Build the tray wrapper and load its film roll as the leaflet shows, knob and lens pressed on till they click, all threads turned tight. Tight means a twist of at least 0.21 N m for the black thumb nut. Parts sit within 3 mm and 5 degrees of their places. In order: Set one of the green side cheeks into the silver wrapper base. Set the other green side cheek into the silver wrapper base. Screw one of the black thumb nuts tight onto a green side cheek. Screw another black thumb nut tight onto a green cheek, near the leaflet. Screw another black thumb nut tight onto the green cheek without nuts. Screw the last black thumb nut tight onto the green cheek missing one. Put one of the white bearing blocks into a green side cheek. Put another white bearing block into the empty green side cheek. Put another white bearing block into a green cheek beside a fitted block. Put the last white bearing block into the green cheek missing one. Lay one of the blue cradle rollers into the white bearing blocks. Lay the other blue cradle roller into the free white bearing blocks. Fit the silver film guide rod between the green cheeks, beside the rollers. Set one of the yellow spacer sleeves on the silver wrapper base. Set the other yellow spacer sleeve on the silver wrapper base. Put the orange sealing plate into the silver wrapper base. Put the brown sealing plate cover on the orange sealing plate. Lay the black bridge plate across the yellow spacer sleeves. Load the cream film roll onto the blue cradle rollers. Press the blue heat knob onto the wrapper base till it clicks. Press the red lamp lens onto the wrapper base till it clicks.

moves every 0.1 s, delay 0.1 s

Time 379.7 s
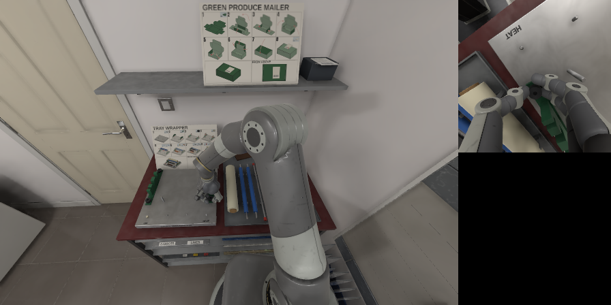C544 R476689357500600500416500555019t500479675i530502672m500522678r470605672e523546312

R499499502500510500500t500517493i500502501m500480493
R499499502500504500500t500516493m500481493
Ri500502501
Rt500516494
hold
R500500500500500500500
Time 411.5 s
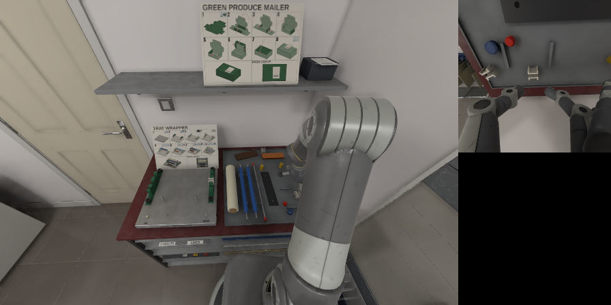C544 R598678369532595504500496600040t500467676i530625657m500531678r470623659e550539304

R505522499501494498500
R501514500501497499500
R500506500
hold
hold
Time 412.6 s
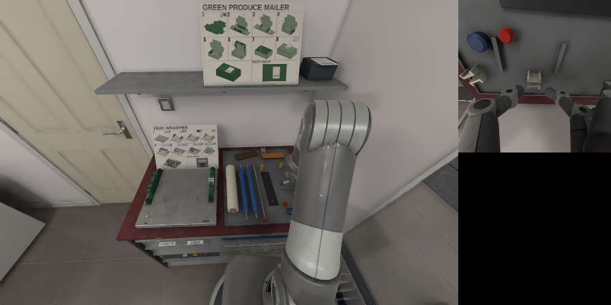C544 R601690369534594507492496600040t500467676i530625657m500531678r470623659e551544313

R500513500
R500511500
R500508500
R500505499
R500502500
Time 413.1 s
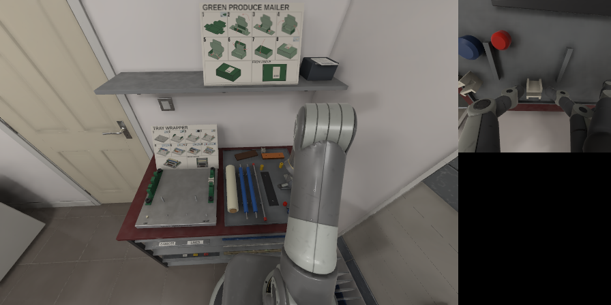C544 R601696369534594507492496600040t500467676i530625657m500531678r470623659e550548318

hold
Rt500504500m500495500r500502498
R500500500t500511500m500489500
Rt500504499i500499501m500494498r500501499
Rt500502500i500499500m500497500r500502498
Rt500501500m500499500
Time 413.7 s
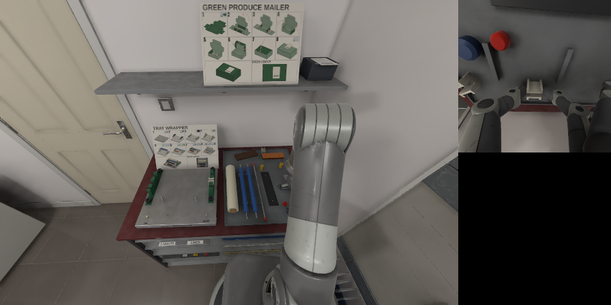C544 R601696369534594507492496600026t500474676i530625657m500523678r470622659e550548318

Rt500506499i500499501m500491498r500502498
Rt500511497i500498502m500484495r500498502
Rt500513495i500495504m500480492r500494505
Ri500492506r500492506
Rt500513496i500491506m500481493r500492506
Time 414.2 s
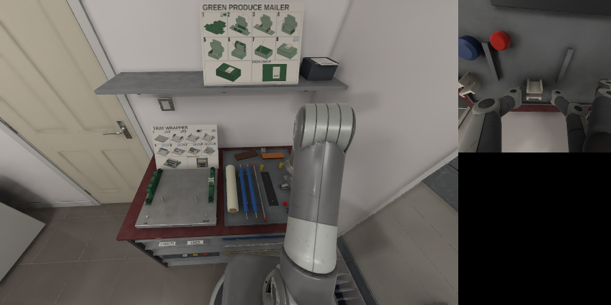C544 R601696369534594507492496600022t500475675i530619662m500521677r470619662e550548318

Ri500492506r500493505
Ri500492505r500493505
Ri500492505
R500498500i500496502r500497502
R500490500i500496502r500500499
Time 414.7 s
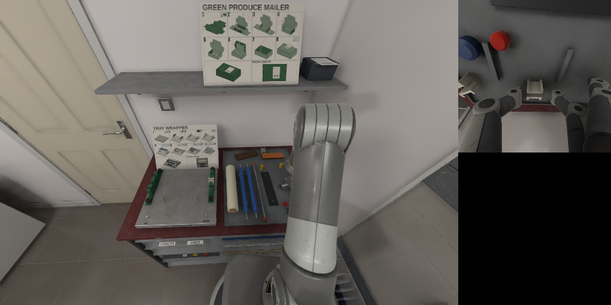C544 R601696369534594507492496600022t500476675i530605672m500521677r470608670e550548318

R499481500500499501500i500496502r500501499
R496471499500496501500i500495502r500499501
R492464500500494501500i500496502r500494503
R481461502500493501500i500496502r500496502
R471462503500492501500i500496502r500499500
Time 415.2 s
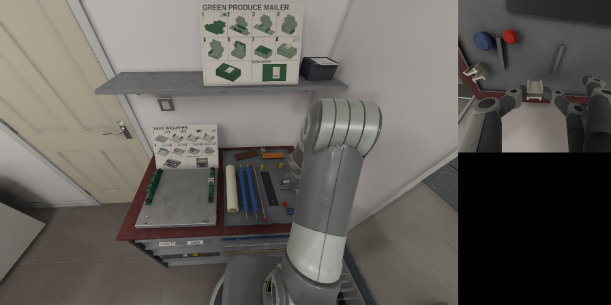C544 R598684369533594509486495599022t500476675i530599674m500521677r470605672e551541308

R462469504500492501500r500497501
R456476505500491502500
R453484506500491502500r500495502
R451490505500491502500i500499500r500495502
R450495505500490502500
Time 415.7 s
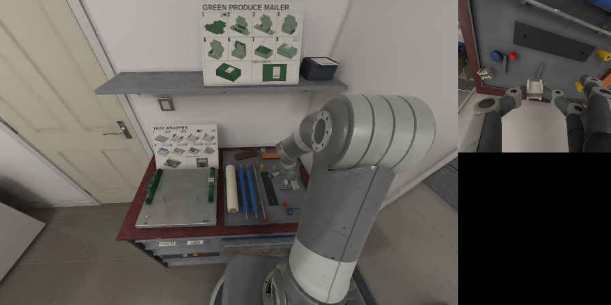C544 R577668371528595515470494595022t500476675i530595676m500521677r470599674e546533292

R450497506500490502500
R450499506500490502500
R450500506500490502500
R450500506500489502500
R450500506500489502500
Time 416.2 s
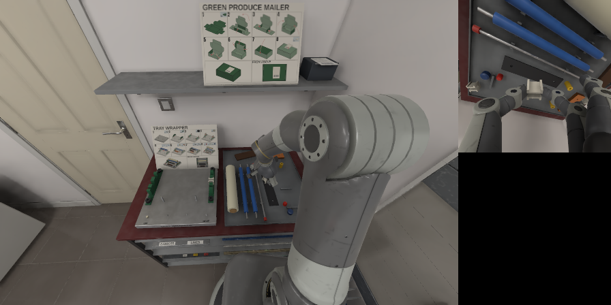C544 R549667374522595520452493588022t500476675i530594676m500521677r470596676e540532290

R450501505500489502500
R450501505500489502500
R450500506500489503500
R450500506500489503500
R450500506500489502500
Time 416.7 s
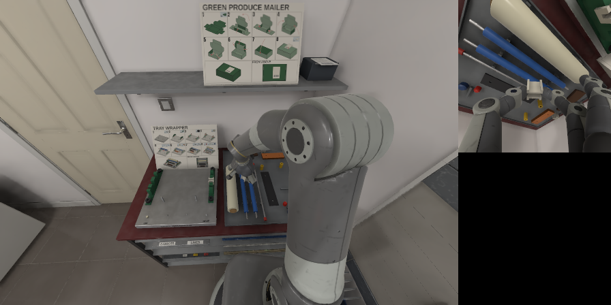C544 R520667377514596524435491576022t500476675i530594676m500521677r470596676e535533293

R450500505500489502500
R450500505499489503500
R451499506499489503500
R451500506500488502500
R450500506500488502500
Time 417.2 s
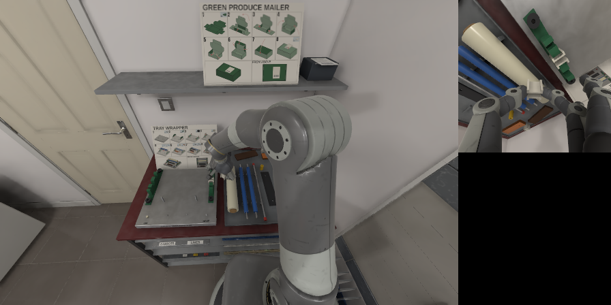C544 R492667381506597524421489560022t500476675i530594676m500521677r470596676e528537299

R450500506499489502500
R451500506499489502500
R449500506500489502500
R450500506500490502500
R450500505499489502500
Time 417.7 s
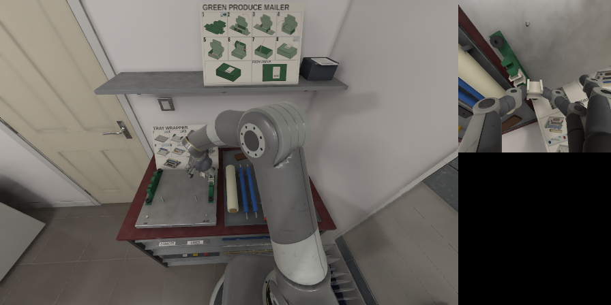C544 R464667384498597524410488542022t500476675i530594676m500521677r470596676e520544307

R451500506499489502500
R450499506499490502500
R450500506499490502500
R449500506500490502500
R450500506500490502500
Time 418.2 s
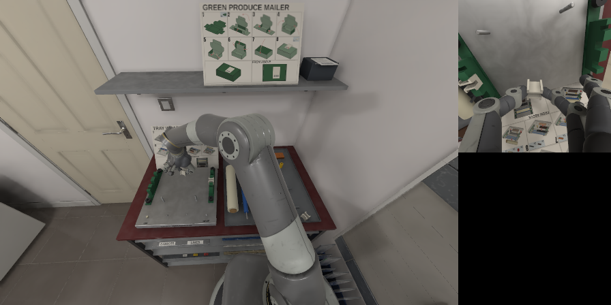C544 R435667387491598520404486523022t500476675i530594676m500521677r470596676e509555316

R450501506499491502500
R450502507499491502500
R450503506500491502500
R452504506500492501500
R459506505500493501500
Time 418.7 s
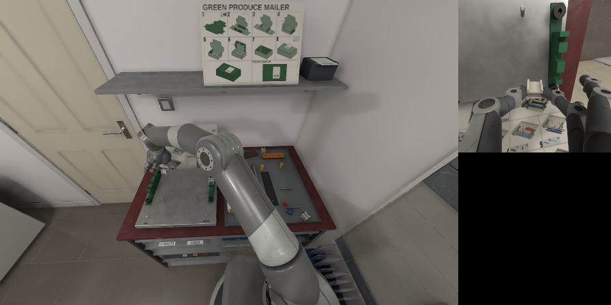C544 R407668390485598515401484506022t500476675i530594676m500521677r470596676e493573323

R467508505500495502500
R480510504500497502500
R491511502500498501500
R497507501
hold
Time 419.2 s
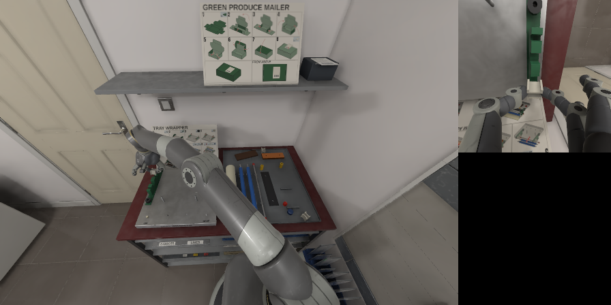C544 R392673392483598513401483497022t500476675i530594676m500521677r470596676e481592324

hold
hold
hold
hold
R500500499501500500500
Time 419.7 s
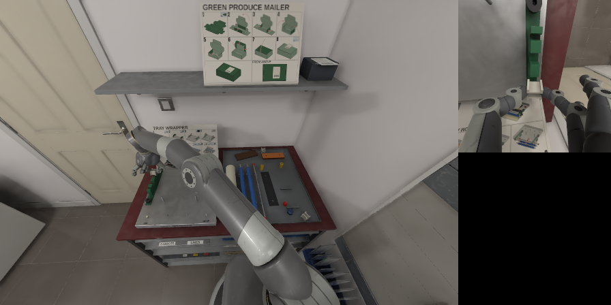C544 R391674392483598513401483497022t500476675i530594676m500521677r470596676e481592324

R500501498
R500501497
R500502499
R500502500500500499500
R500503500
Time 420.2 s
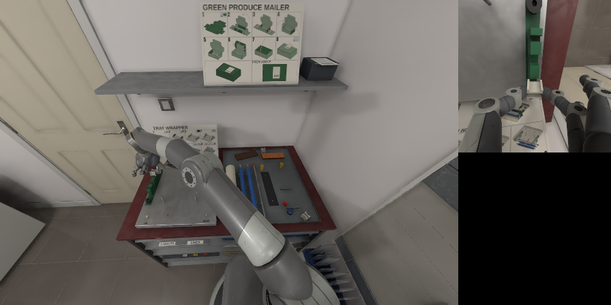C544 R391674391483598514401483497022t500476675i530594676m500521677r470596676e481591323

R499502499
R499501500
R499501502
R499502502501500500500
R500502500502500499500
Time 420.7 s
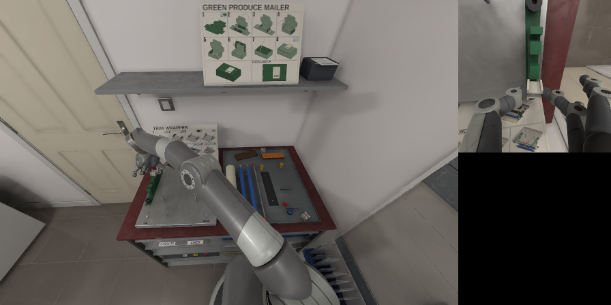C544 R391676391484598514401484497022t500476675i530594676m500521677r470596676e480593323

R500502499504500498500
R499503498508500496500
R499503497511500494500
R499504496512500494500
R498504497509500495500
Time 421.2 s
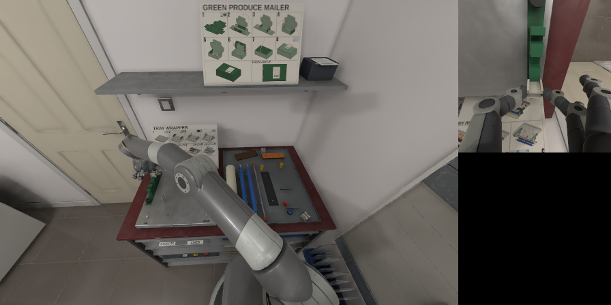C544 R390677391491596527400492495022t500476675i530594676m500521677r470596676e478590319

R499504498506500497500
R500506499503500498500
R501505500
R500505500
R500505499
